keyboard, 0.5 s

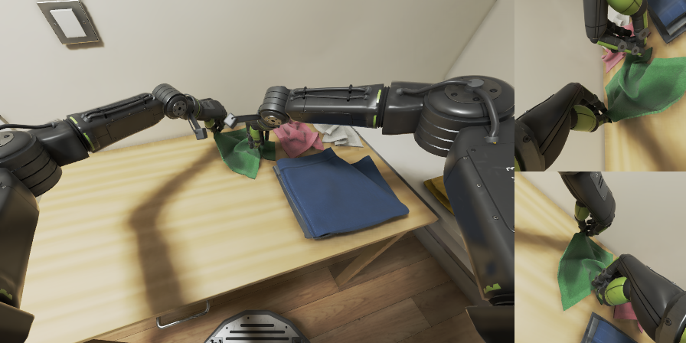R -7 447 497, 0 100 0, -35 0 94, 0, tips 13 45 121, 24 52 126, 3 51 126, -12 50 121, -27 52 110. L -138 445 579, -11 93 35, -79 13 -60, 0, tips 16 -40 125, 22 -54 126, 3 -48 126, -13 -47 122, -28 -49 109. Base. Head 0 49. Camera 1344, 0 75 66, 100 0 0

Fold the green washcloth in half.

R> a9 f12 s19 i1 q3 j1 z45 thumb 0 -28 3 index 0 26 2 middle 0 23 0 ring 0 24 0 little 0 23 0
